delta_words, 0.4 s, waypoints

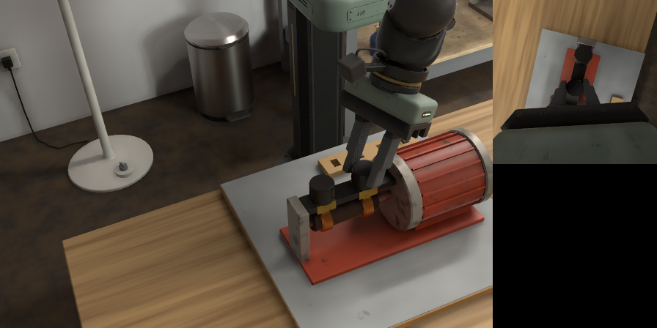R 106 568 628, -31 92 -26, -65 0 76, 31. Camera 706, -6 65 75, 100 8 0

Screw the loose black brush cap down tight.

R right 1 down 1 near 1 cw 8 open 15
